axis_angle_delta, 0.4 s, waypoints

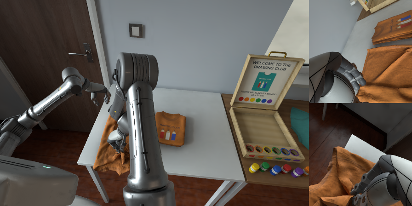R 475 -13 57, -3 -23 -97, 14 96 -23, 0, tips 17 42 135, 27 53 135, 5 51 135, -11 52 131. L 695 146 164, 0 0 -100, -60 80 0, 32, tips 15 -26 134, 25 -75 136, 6 -75 135, -11 -75 132. Base. Camera 25 -224 863, 71 7 -70, 13 -99 4

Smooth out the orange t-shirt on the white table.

right position: 0.0 0.8 -1.1; rotation: -0.99 0.11 -0.01 2.0; thumb: 0.4 3.3 -1.6; index: -0.7 -1.8 -0.8; middle: 0.1 -0.8 -0.5
left position: 0.0 0.0 0.0; gripper: 3.2; thumb: 0.0 0.1 0.0; index: 0.0 0.0 0.0; middle: 0.0 0.0 0.0; ring: 0.0 0.1 0.0
base: 0.0 0.0 0.0
